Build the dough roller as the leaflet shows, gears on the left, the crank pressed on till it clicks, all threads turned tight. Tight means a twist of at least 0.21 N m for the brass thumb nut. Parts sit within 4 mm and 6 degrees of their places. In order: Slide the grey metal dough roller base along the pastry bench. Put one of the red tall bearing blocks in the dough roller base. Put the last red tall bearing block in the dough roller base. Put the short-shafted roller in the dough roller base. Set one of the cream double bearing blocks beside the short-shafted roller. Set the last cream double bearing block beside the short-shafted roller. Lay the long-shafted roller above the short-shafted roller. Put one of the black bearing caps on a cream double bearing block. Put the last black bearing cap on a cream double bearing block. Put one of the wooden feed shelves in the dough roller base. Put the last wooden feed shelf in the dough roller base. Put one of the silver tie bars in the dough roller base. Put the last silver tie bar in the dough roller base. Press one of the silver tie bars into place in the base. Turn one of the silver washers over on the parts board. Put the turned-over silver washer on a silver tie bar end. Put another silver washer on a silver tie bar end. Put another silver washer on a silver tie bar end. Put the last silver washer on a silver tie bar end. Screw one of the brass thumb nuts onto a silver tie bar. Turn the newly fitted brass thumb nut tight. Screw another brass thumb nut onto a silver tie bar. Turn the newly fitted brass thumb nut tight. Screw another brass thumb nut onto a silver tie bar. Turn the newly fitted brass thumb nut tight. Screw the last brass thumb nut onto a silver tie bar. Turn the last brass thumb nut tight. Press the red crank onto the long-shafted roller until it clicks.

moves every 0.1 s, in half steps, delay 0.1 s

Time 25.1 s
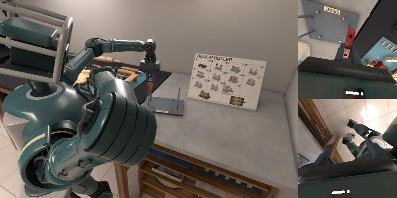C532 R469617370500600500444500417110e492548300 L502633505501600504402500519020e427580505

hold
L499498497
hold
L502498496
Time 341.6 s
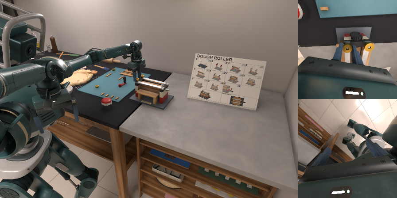C532 R420617384500600500418500443110e415548311 L481640525500600501573499568027e411607541

L501500503502610501500
L501500503502610501500
L501500503502610501500
L501500503502608501500e500494500
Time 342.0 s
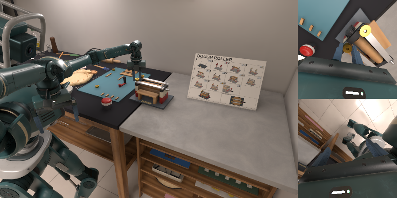C532 R420617384500600500418500443110e415548311 L481640525501600501600500494027e411607541

L503500504502608501500
L504500502502610501500
L504500502502608501500
L504500502502610501500
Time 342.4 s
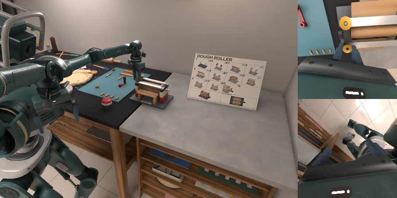C532 R420617384500600500418500443110e416547311 L481640525501600501564500424027e411606542

L504500502502608501500
L504500502502608501500
L504500502502608501500
L504500502502610501500
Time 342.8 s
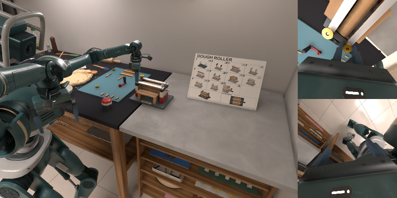C532 R420617384500600500418500443110e416547311 L481640525500600500489500401027e411606541

L504500502503610499500
L504500502503612499500e499492502
L504500502502610501500
L503500499502610501500
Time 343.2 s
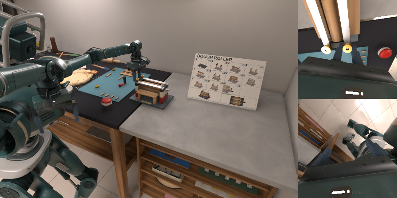C532 R420617384500600500418500443110e416547311 L481640526500600501420500440027e411606542

L503500499502608501500
L503500499500610500500
L503500499500610500500
L502500501502610501500
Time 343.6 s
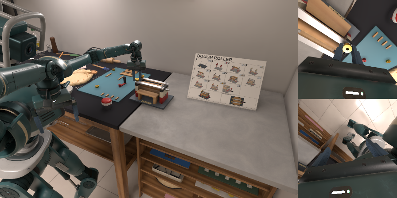C532 R420617384500600500418500443110e415548311 L481640526500600501401500516027e411606542

L502500501502608501500
L502500501501610503500
L502500501501608503500
L502500501502608501500
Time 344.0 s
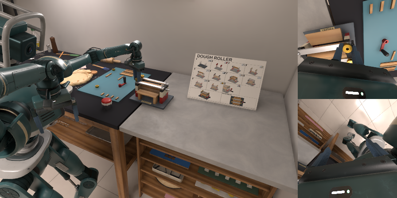C532 R420617384500600500418500443110e415548311 L481640526500600501445500583027e411606542

L502500501502600501500
L502500501502564501500
hold
hold
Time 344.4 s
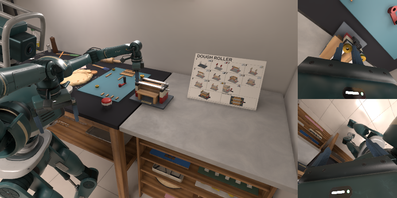C532 R420617384500600500418500443110e415548311 L481640525500600500499500600027e411606542

hold
L502500501503500499510
L502500501503500499509
hold
hold
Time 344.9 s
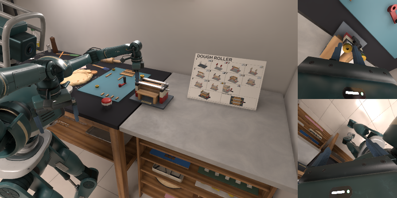C532 R420617384500600500418500443110e415548311 L481640526501600501500499600036e411606542

L498500499500474500500e499490502
L500500500500432500500
L499500502500402500500
L500500500498392499500
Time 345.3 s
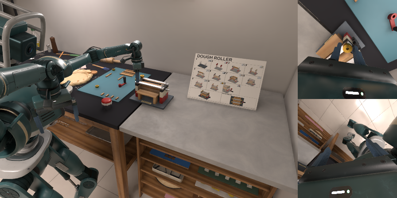C532 R420617384500600500418500443110e415548311 L481640526500600502477499597036e411605542

L500500500499392497500
L500500500499392497500
L500500500498392499500
L500500500498394499500
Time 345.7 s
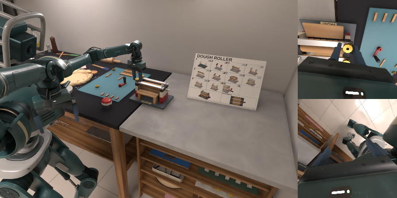C532 R420617384500600500418500443110e415548311 L481640526501600501413500550036e411605542

L500502500500394500500
L500500500501392498500
L500500500499392497500
L500500500499392497500
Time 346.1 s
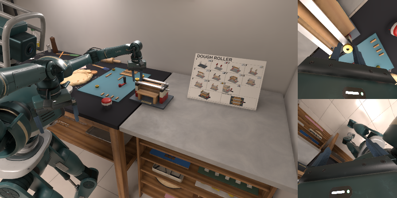C532 R420617384500600500418500443110e415548311 L481640526500600502404500472036e411606541

L500500500498390499500
L500500500498392499500
L500500500501392498500e496492503
L500500500501392498500
